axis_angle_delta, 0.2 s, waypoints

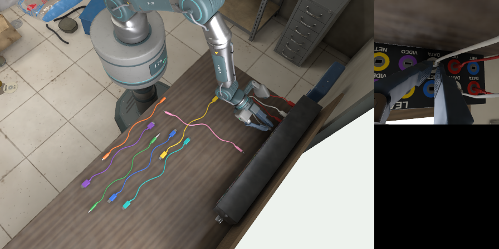R 761 -67 59, 89 -1 -46, 11 97 21, 10. Base. Camera 658 -609 1067, -18 34 -92, 87 50 1

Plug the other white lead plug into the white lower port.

position: 0.2 -0.1 0.1; rotation: 0.41 0.80 0.43 1.2; gripper: 0.0
base: 0.0 0.0 0.0
